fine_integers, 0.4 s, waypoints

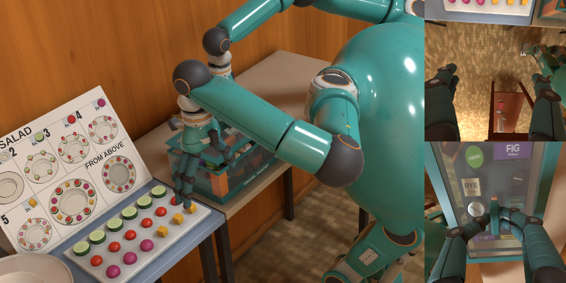R 337 267 154, 1 0 -100, 100 -1 1, 10, tips 0 -14 145, 12 13 147, -12 13 146. L 104 577 254, 0 0 -100, -1 -100 0, 126, tips 0 75 145, 12 -74 147, -12 -74 147. Base. Camera -584 1210 960, 60 -58 -55, -74 -66 -12
33699,26727,15385,22251,22098,166,983,0,-1409,14510,1151,1274,14668,-1152,1295,14623,10440,57721,25443,31379,-119,-43,12610,0,7514,14545,1151,-7405,14655,-1151,-7405,14655,0,0,0

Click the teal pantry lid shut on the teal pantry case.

33744,26587,14954,22262,22118,105,0,0,959,13249,1151,-716,13782,-1151,-509,13806,10430,57734,25335,31418,-1,11,12610,0,7515,14544,1151,-7408,14653,-1151,-7408,14653,-12,-28,0
